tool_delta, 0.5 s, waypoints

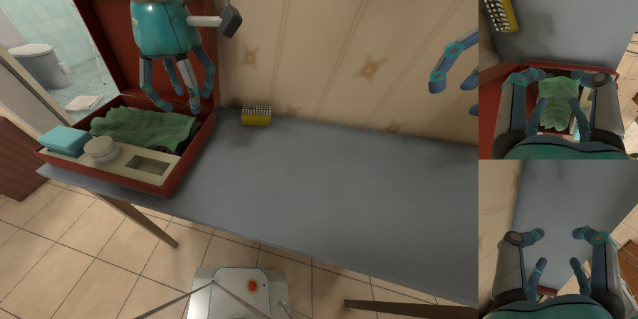R 304 101 195, -1 100 0, -58 -1 -81, 60, tips 0 -37 124, 36 0 123, 0 37 123, -37 0 123. L -93 147 266, 2 100 5, 56 3 -83, 56, tips 0 34 123, 34 0 124, 0 -35 123, -34 0 123. Base. Head 2 50. Camera 1071, 0 77 64, 100 0 0

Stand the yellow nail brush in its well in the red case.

R500500500500500500501t500500500i500500500m500500500r500500500 L647506520507508487499t500499500i500500500m500500500r500500500 B500500500
